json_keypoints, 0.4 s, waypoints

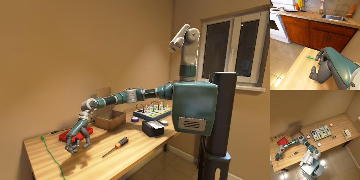R 483 225 92, -45 24 -86, 47 88 0, 13, tips 18 27 106, 18 66 108, 6 44 74, -10 40 66, -21 39 60. Base. Camera 124 665 453, 26 -95 -16, -96 -27 2
{"arm": {"points": [537.5, 195.9, 194.6, 475.6, 210.4, 91.5, 491.1, 239.3, 91.5], "thumb": [17.6, 27.4, 106.1], "index": [17.7, 66.4, 107.7], "middle": [6.4, 44.0, 73.9], "ring": [-9.7, 39.9, 66.2], "little": [-21.0, 38.7, 59.5]}, "base": [0.0, 0.0, 0.000]}

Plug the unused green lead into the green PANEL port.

{"arm": {"points": [568.6, 252.8, 150.5, 503.5, 270.4, 49.9, 519.3, 298.9, 49.9], "thumb": [17.5, 27.2, 106.2], "middle": [6.4, 44.0, 73.4], "ring": [-9.8, 40.2, 65.5], "little": [-20.7, 38.6, 59.5]}}
